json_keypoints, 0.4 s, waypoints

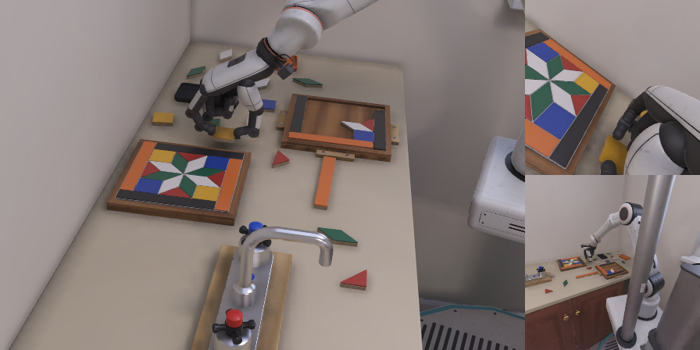R 695 246 25, 0 0 -100, 96 27 0, 20, tips 24 38 155, 24 96 156, 9 62 95, -14 58 84, -30 58 76. Base. Camera 167 1438 768, 29 -79 -54, -92 -39 7
{"arm": {"points": [694.9, 245.8, 144.6, 675.9, 240.6, 24.6, 714.4, 251.3, 24.6], "thumb": [24.1, 37.7, 154.5], "index": [24.2, 96.3, 156.0], "middle": [8.8, 61.6, 94.5], "ring": [-13.5, 57.9, 84.3], "little": [-30.1, 58.0, 76.2]}, "base": [0.0, 0.0, 0.000]}

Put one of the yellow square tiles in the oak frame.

{"arm": {"points": [642.8, 202.7, 178.3, 630.6, 199.5, 58.3, 654.9, 206.2, 58.3], "thumb": [25.0, 51.1, 149.5], "index": [26.1, 83.9, 151.0], "middle": [8.8, 63.2, 89.5], "ring": [-14.7, 59.0, 80.6], "little": [-30.1, 59.0, 73.2]}, "base": [-0.3, 0.1, 0.000]}
